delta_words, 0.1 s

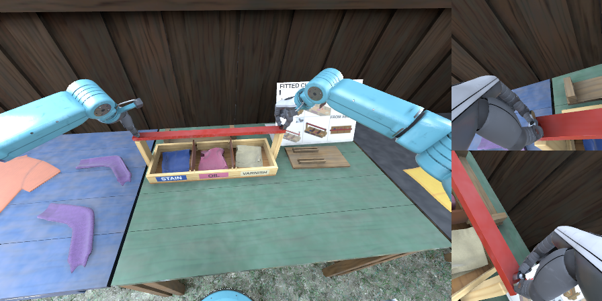R 217 376 513, 10 99 5, -40 0 92, 3, tips 11 33 123, 17 57 124, 6 45 63. L -334 376 466, 13 99 9, 56 0 -83, 3, tips 19 -34 124, 17 -59 124, 7 -44 64. Base. Head -5 45. Camera 1374, 0 71 70, 100 0 0

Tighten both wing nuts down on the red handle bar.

R left 3 up 1 away 1 tipnear 1 cw 22 tipleft 6 close 3t509530487i504476488m500500500 L left 2 up 1 away 1 tipnear 3 cw 21 tipleft 6 close 3t499471486i504526487m500499499
